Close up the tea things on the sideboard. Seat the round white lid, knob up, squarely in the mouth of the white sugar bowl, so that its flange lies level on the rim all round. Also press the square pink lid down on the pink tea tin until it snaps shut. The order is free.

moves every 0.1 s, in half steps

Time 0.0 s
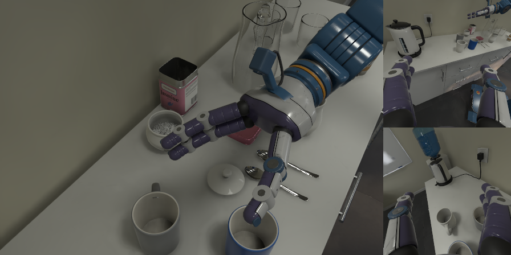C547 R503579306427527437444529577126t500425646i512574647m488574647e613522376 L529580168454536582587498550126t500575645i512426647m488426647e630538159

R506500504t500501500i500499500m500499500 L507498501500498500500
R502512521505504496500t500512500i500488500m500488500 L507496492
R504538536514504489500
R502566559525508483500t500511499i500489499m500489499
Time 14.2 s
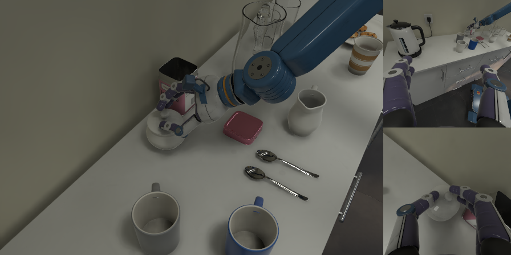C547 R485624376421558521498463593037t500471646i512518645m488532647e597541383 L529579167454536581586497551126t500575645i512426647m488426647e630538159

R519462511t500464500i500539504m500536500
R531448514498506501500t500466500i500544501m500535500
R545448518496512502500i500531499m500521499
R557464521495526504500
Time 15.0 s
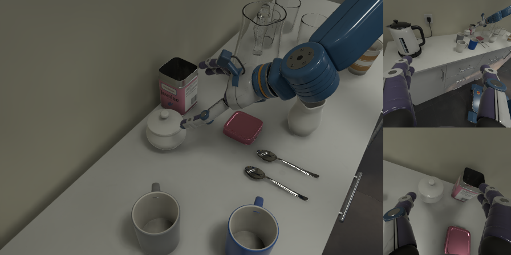C547 R503614380430556545536474589122t500430646i512568647m488569647e609540390 L529579167454536581586497551126t500575645i512426647m488426647e630538159

R566516521490548507500
R573524522491546509500
R581532525490546507500
R585542528490544507500
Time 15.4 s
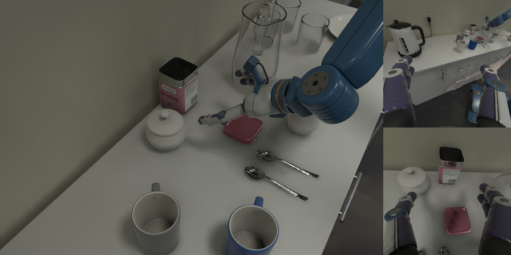C547 R517620383444556561565484574122t500430646i512569647m488569647e607539388 L529579167454536581586497551126t500575645i512426647m488426647e630538159

R582546527492542506500
R568540525495534503500
R548526521496524502500
R529514515498514501500
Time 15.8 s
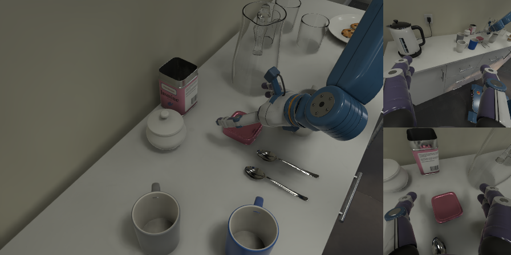C547 R529628386456558569580489560122t500430646i512569647m488569647e604542389 L529579167454536581586497551126t500575645i512426647m488426647e630538159

R517502512
hold
hold
hold
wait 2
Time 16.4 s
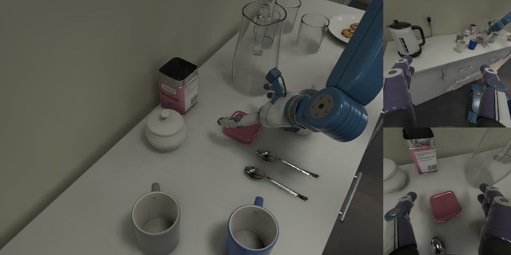C547 R529628386457558569580489559122t500430646i512569647m488569647e604541388 L529579167454536581586497551126t500575645i512426647m488426647e630538159

R509512509500492500500t500512500i500488500m500488500
R510530511500484500500
R511544513500482500500i500489500m500489500
R509548514503482501500t500506500i500489500m500489500
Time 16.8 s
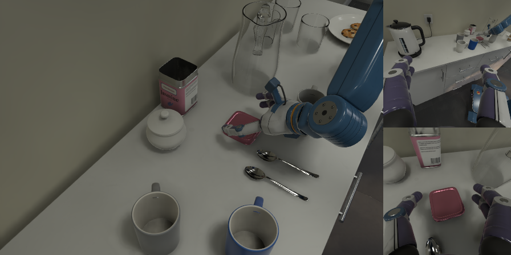C547 R529636386450558565574489567098t500442646i512557647m488557647e606551395 L529579167454536581586497551126t500575645i512426647m488426647e630538159

R508540512503488501500t500504500i500488500m500489500
R509532509500494500500t500504500i500488500m500489500
R510520506t500506500i500488500m500489500
R511510508t500508499i500488500m500494500
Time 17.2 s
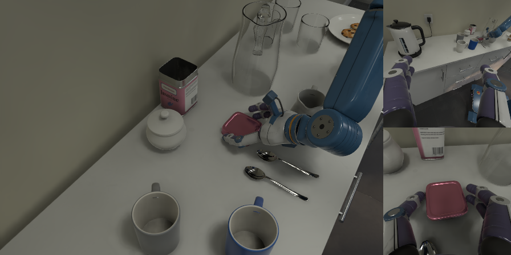C547 R528643385447557563571489570080t500447646i512543647m488545647e603554395 L529580167454536581586497551126t500575645i512426647m488426647e630538159

R510502511t500509500i500489500m500503500
Rt500507500i500495499m500492499
Rt500517499i500489498m500480498
Rt500526497i500484496m500470495
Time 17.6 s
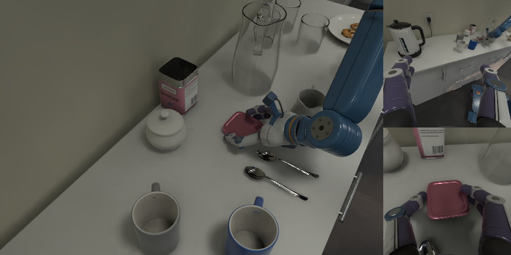C547 R529643386447557563571489570070t500452646i512531646m488546646e602554395 L529579167454536581586497551126t500575645i512426647m488426647e630538159

R510498511m500472496
Rt500531495i500485497m500465494
Rt500531494i500490498m500464493
Rm500463493
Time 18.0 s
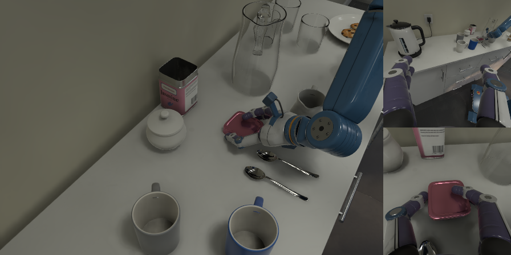C547 R529643385447557563571489570060t500455646i512515642m488547646e602554394 L529579167454536581586497551126t500575645i512426647m488426647e630538159

Rm500462493
R511492513
R508476512
R503456514
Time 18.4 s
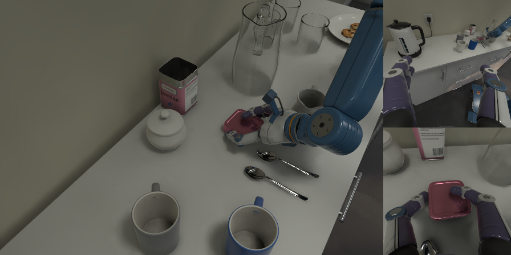C547 R528641386447557563571489570058t500455645i512513642m488548646e604555395 L529579167454536581586497551126t500575645i512426647m488426647e630538159

R490434516503500501500
R475418517504500500500
R463408516507498501500
R456406515
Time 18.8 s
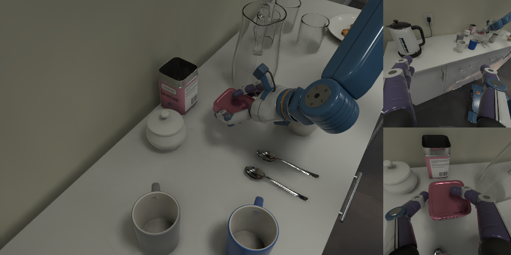C547 R520624387446555564570487570058t500455645i512513642m488548646e607547394 L529579167454536581586497551126t500575645i512426647m488426647e630538159

R451410522505498502500
R445416529507498501500
R434440543507496501500
R427468556508496503500
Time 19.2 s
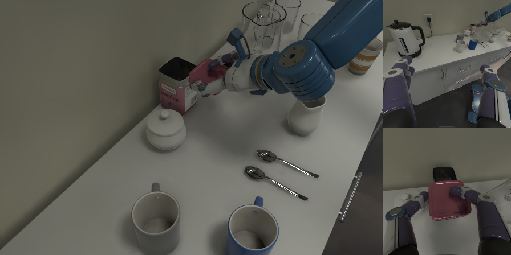C547 R506609393445552565569485571058t500455645i512513642m488548646e606535385 L530579167453536581586497551126t500575645i512426647m488426647e630538159

R427490565508498503500
R436504565507498501500
R451508555505498502500
R470506539504498503500
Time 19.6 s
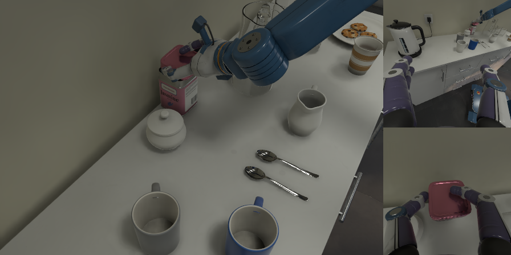C547 R491610405444549567568482571058t500455645i512513642m488548646e597537380 L529579167453536581586497551126t500575645i512426647m488426647e630538159

R489502523503498501500
hold
hold
hold
hold
